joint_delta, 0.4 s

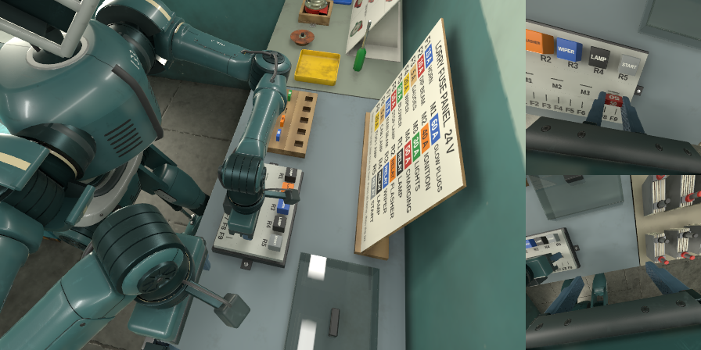R joints 107 73 -77 120 -71 112 -129, 342 -318 251, 1 0 -100, 0 -100 0, 110. L joints 80 -3 -84 89 -100 97 -90, 370 -105 75, 0 0 -100, -2 -100 0, 28. Torso joints 370. Base. Camera 473 -401 726, -13 55 -82, 98 21 -2

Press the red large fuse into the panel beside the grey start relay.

R500501500500500500500500 L496499497498496495499472 B500500500
